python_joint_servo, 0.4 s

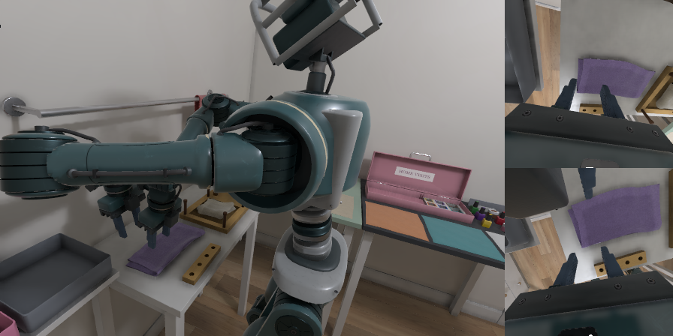R joints 93 -18 -116 83 -94 72 -77, 360 129 130, 20 -11 -97, -2 -99 11, 45. L joints 87 35 -108 93 -86 68 55, 459 135 132, -9 -11 -99, -2 -99 11, 45. Torso joints 465. Base. Camera -58 582 586, 32 -88 -36, -92 -38 10
right.servo_j([1.617, -0.307, -2.028, 1.450, -1.649, 1.255, -1.340])
right.gripper.move(0.045)
left.servo_j([1.516, 0.606, -1.884, 1.621, -1.494, 1.180, 0.958])
left.gripper.move(0.045)
torso.move(0.465)
base.move(0.000, 0.000, 0.000)

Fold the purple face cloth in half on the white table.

right.servo_j([1.577, -0.318, -2.003, 1.417, -1.690, 1.283, -1.365])
left.servo_j([1.516, 0.608, -1.888, 1.615, -1.488, 1.172, 0.968])
torso.move(0.466)
